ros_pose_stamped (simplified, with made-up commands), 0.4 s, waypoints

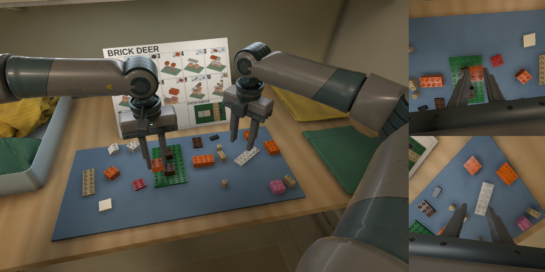R 622 -345 73, 0 1 -100, -71 -71 0, 48. L 560 -92 78, -1 1 -100, -18 98 1, 31. Camera 94 -183 585, 74 -7 -67, -10 -100 -1
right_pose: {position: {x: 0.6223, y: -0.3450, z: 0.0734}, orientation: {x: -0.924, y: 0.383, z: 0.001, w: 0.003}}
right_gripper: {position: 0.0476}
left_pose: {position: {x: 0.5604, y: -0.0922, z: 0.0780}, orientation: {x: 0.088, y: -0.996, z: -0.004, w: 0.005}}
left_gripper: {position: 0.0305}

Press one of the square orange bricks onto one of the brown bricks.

right_pose: {position: {x: 0.6205, y: -0.3683, z: 0.0525}, orientation: {x: -0.903, y: 0.429, z: 0.001, w: 0.000}}
left_pose: {position: {x: 0.5766, y: -0.1210, z: 0.0622}, orientation: {x: 0.055, y: -0.999, z: -0.001, w: 0.000}}
left_gripper: {position: 0.0205}
